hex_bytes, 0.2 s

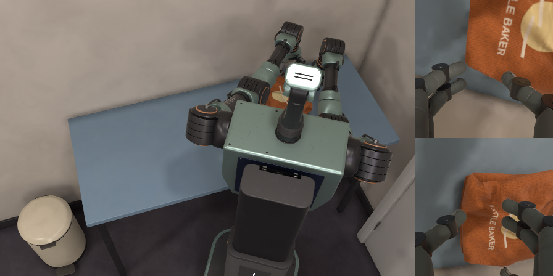R 418 1474 1191, -20 97 -10, -87 -23 -45, 43, tips 0 -30 145, 12 29 147, -12 29 147. L 353 1474 1305, 13 99 6, -88 14 -45, 42, tips 0 30 146, 12 -29 146, -12 -29 147. Base. Camera 1616, 1 84 55, 100 -1 0

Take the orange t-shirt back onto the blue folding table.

8017FA801800800800AA08008008008008008008008008008017FB803800800800A978008008008008008008008008007E2A79707
